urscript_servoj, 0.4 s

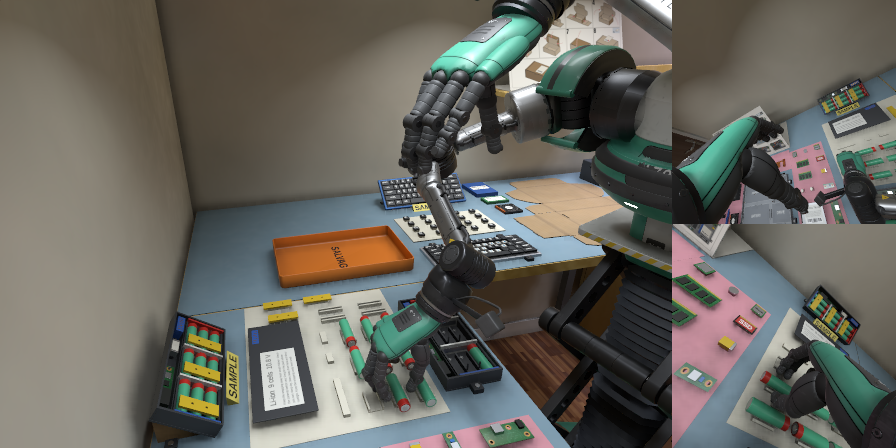R joints 75 29 -94 95 32 -76 90, 539 -66 23, -1 -1 -100, 97 -24 -1, 26, tips 15 26 125, 23 68 126, 6 67 125, -10 40 66, -21 40 59. L joints 97 13 -56 91 52 -110 60, 519 -9 408, 0 0 -100, -100 0 0, 96, tips 15 12 123, 21 -106 124, 4 -106 125, -13 -107 122, -28 -104 102. Torso joints 262. Base. Camera 833 347 531, -39 -82 -41, -90 44 -3
servoj([1.3052, 0.5140, -1.6372, 1.6503, 0.5662, -1.3180, 1.5789]) # right
rq_move(185) # right
set_thumb([0.015, 0.026, 0.125]) # right
set_index([0.023, 0.068, 0.126]) # right
set_middle([0.006, 0.067, 0.125]) # right
set_ring([-0.010, 0.040, 0.066]) # right
set_little([-0.021, 0.040, 0.059]) # right
servoj([1.6870, 0.2339, -0.9763, 1.5889, 0.9158, -1.9249, 1.0421]) # left
rq_move(0) # left
set_thumb([0.015, 0.012, 0.123]) # left
set_index([0.021, -0.106, 0.124]) # left
set_middle([0.004, -0.106, 0.125]) # left
set_ring([-0.013, -0.107, 0.122]) # left
set_little([-0.028, -0.104, 0.102]) # left
set_torso([0.262])
set_base([0.000, 0.000, 0.0000])

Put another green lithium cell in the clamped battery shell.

servoj([1.2949, 0.5093, -1.6409, 1.6371, 0.5552, -1.3074, 1.5832]) # right
set_index([0.023, 0.067, 0.126]) # right
set_ring([-0.010, 0.041, 0.066]) # right
set_base([0.000, 0.000, -0.0001])
